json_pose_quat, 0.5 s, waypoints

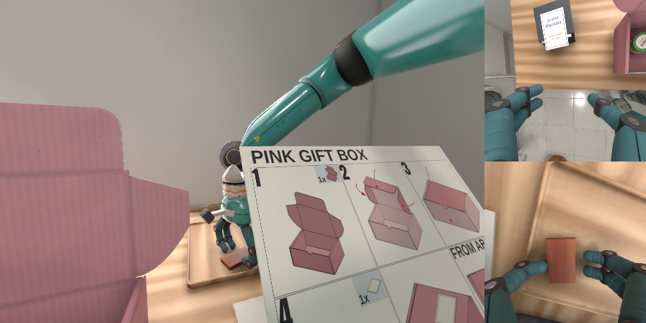R 455 -306 9, -1 0 -100, 100 -8 -1, 47, tips 0 -33 129, 12 32 131, -12 32 130. L 422 311 221, 28 6 -96, -49 -85 -20, 68, tips 0 43 145, 12 -42 147, -12 -43 147. Base. Head -43 5. Camera 175 -63 267, 73 -68 -9, -68 -73 0
{"right": {"position": [0.455, -0.306, 0.009], "rotation": [0.004, -0.734, -0.679, 0.003], "gripper": 0.047, "thumb": [0.000, -0.033, 0.129], "index": [0.012, 0.032, 0.131], "middle": [-0.012, 0.032, 0.130]}, "left": {"position": [0.422, 0.311, 0.221], "rotation": [0.067, -0.953, 0.267, -0.126], "gripper": 0.068, "thumb": [0.000, 0.043, 0.145], "index": [0.012, -0.042, 0.147], "middle": [-0.012, -0.043, 0.147]}, "base": [0.000, 0.000, 0.000], "head": [-0.751, 0.095]}

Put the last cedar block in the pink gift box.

{"right": {"position": [0.458, -0.307, 0.004], "rotation": [0.003, -0.734, -0.679, 0.002], "gripper": 0.048, "middle": [-0.012, 0.033, 0.130]}, "left": {"position": [0.422, 0.311, 0.220], "middle": [-0.012, -0.042, 0.147]}}
